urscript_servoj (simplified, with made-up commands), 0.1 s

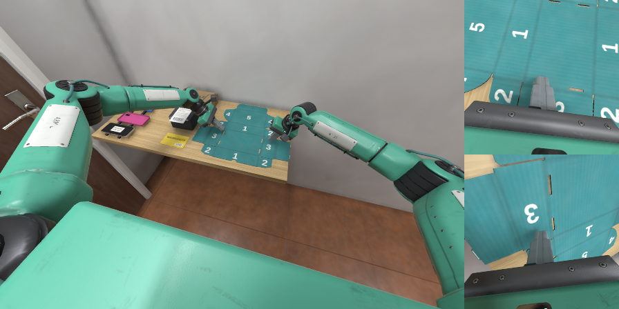R joints 72 23 -81 77 -100 62 -128, 704 -20 34, 17 41 -90, -2 91 42, 0. L joints 88 43 -112 73 139 -49 93, 707 232 38, 9 -64 -76, -99 -1 -11, 0. Torso joints 598. Base. Head 15 51. Camera 130 21 583, 61 16 -78, 26 -97 0
right: servoj([1.2480, 0.4082, -1.4099, 1.3519, -1.7391, 1.0859, -2.2301])
right: rq_move(255)
left: servoj([1.5390, 0.7555, -1.9580, 1.2689, 2.4314, -0.8577, 1.6228])
left: rq_move(255)
set_torso([0.598])
set_base([0.000, 0.000, 0.0000])
set_head([0.2617, 0.8881])

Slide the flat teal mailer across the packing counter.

right: servoj([1.2229, 0.4010, -1.4195, 1.3322, -1.7511, 1.0602, -2.2435])
right: rq_move(254)
left: servoj([1.4973, 0.7417, -1.9444, 1.2398, 2.4307, -0.8487, 1.5977])
left: rq_move(254)
